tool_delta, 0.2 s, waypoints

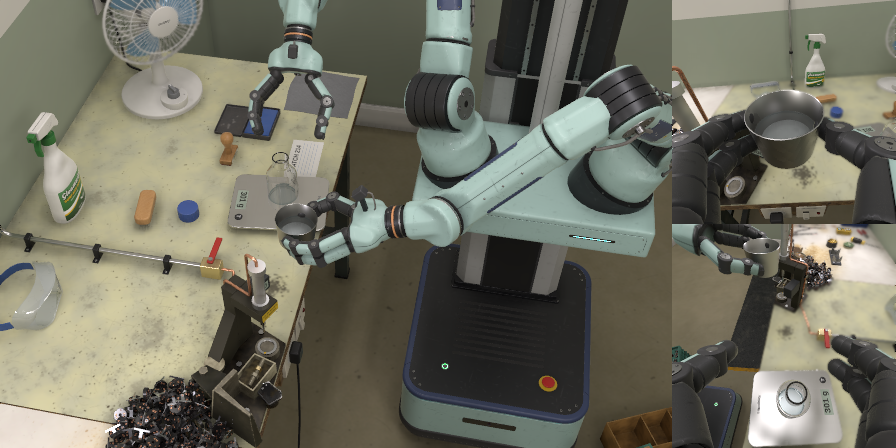R -107 1219 1404, -10 62 -78, -99 1 14, 107, tips 0 -65 176, 15 64 178, -15 65 178. L -77 1240 1136, -93 31 19, 20 1 98, 65, tips 0 46 176, 15 -44 178, -15 -40 178. Camera 1476, -1 73 68, 100 1 0

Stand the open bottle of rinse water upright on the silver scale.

R579473561500494500501t500500500i500500500m500501500 L504499499500500500486t500464490i500531493m500530492
